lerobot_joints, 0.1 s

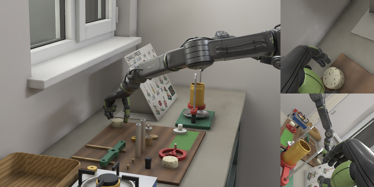R joints 52 27 -34 69 112 -78 -80, 549 -79 207, 11 58 -81, -15 81 56, 30, tips 15 25 124, 21 69 126, 4 69 125, -12 70 122, -28 72 109. L joints 79 37 -106 49 84 -31 21, 678 339 46, 1 0 -100, -100 2 -1, 62, tips 15 -8 124, 24 -85 125, 6 -85 125, -10 -40 66, -21 -39 59. Torso joints 408. Base. Camera -394 1657 588, 57 -78 -25, -80 -60 2
{"right_j1.pos": 52.2, "right_j2.pos": 26.8, "right_j3.pos": -33.7, "right_j4.pos": 69.0, "right_j5.pos": 111.5, "right_j6.pos": -78.1, "right_j7.pos": -79.8, "right_grip.pos": 31, "right_thumb_x.pos": 15.1, "right_thumb_y.pos": 24.5, "right_thumb_z.pos": 124.3, "right_index_x.pos": 21.0, "right_index_y.pos": 69.2, "right_index_z.pos": 125.6, "right_middle_x.pos": 4.1, "right_middle_y.pos": 69.5, "right_middle_z.pos": 125.4, "right_ring_x.pos": -12.4, "right_ring_y.pos": 70.1, "right_ring_z.pos": 121.8, "right_little_x.pos": -27.7, "right_little_y.pos": 72.0, "right_little_z.pos": 109.2, "left_j1.pos": 79.2, "left_j2.pos": 36.7, "left_j3.pos": -105.6, "left_j4.pos": 49.4, "left_j5.pos": 84.3, "left_j6.pos": -31.4, "left_j7.pos": 20.6, "left_grip.pos": 65, "left_thumb_x.pos": 15.3, "left_thumb_y.pos": -8.0, "left_thumb_z.pos": 124.0, "left_index_x.pos": 23.8, "left_index_y.pos": -85.2, "left_index_z.pos": 125.3, "left_middle_x.pos": 6.5, "left_middle_y.pos": -85.1, "left_middle_z.pos": 125.2, "left_ring_x.pos": -9.7, "left_ring_y.pos": -39.9, "left_ring_z.pos": 65.7, "left_little_x.pos": -21.4, "left_little_y.pos": -39.4, "left_little_z.pos": 59.5, "t1.pos": 408.4, "forward.pos": 0.0, "left.pos": 0.0, "turn_left.pos": 0.0}

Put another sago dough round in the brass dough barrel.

{"right_j1.pos": 52.2, "right_j2.pos": 26.8, "right_j3.pos": -33.7, "right_j4.pos": 69.1, "right_j5.pos": 111.5, "right_j6.pos": -78.1, "right_j7.pos": -79.8, "right_grip.pos": 31, "right_thumb_x.pos": 15.1, "right_thumb_y.pos": 24.7, "right_thumb_z.pos": 124.3, "right_index_x.pos": 20.9, "right_index_y.pos": 69.2, "right_index_z.pos": 125.6, "right_middle_x.pos": 4.1, "right_middle_y.pos": 69.7, "right_middle_z.pos": 125.4, "right_ring_x.pos": -12.5, "right_ring_y.pos": 70.0, "right_ring_z.pos": 121.8, "right_little_x.pos": -27.7, "right_little_y.pos": 71.9, "right_little_z.pos": 109.2, "left_j1.pos": 78.6, "left_j2.pos": 36.3, "left_j3.pos": -106.4, "left_j4.pos": 48.4, "left_j5.pos": 85.9, "left_j6.pos": -30.0, "left_j7.pos": 19.8, "left_grip.pos": 65, "left_thumb_x.pos": 15.3, "left_thumb_y.pos": -8.1, "left_thumb_z.pos": 124.1, "left_index_x.pos": 23.8, "left_index_y.pos": -85.3, "left_index_z.pos": 125.3, "left_middle_x.pos": 6.4, "left_middle_y.pos": -85.2, "left_middle_z.pos": 125.2, "left_ring_x.pos": -9.7, "left_ring_y.pos": -39.8, "left_ring_z.pos": 65.7, "left_little_x.pos": -21.3, "left_little_y.pos": -39.4, "left_little_z.pos": 59.5, "t1.pos": 408.0, "forward.pos": -0.1, "left.pos": 0.0, "turn_left.pos": 0.0}
